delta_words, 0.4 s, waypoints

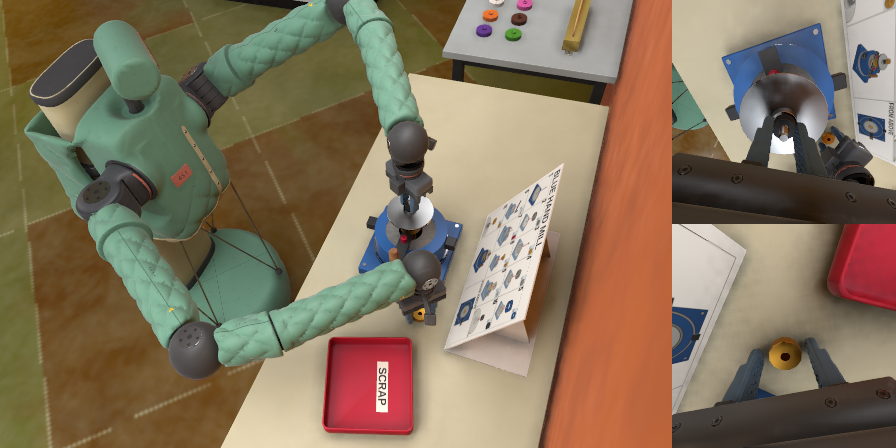R 54 1273 650, -1 100 0, -93 -1 -38, 52. L 46 1076 843, 0 100 0, 60 0 -80, 24. Base. Camera 1288, -10 80 59, 99 12 0

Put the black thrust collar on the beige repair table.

R right 1 up 84 away 5 cw 6 L right 6 up 50 away 4 tipaway 0 close 23 B500500500
